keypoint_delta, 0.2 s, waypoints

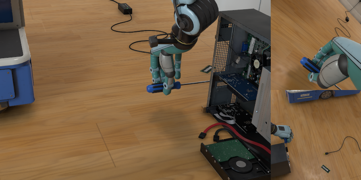R 90 479 918, 6 100 -2, -39 4 92, 19, tips 19 38 148, 26 75 150, 4 74 149, -15 71 145, -33 71 130. Camera 573, 1 47 88, 100 -3 0

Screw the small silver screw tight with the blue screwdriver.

R509501475480501562492490534t499514496i500492498m500494498r500498500l500500500
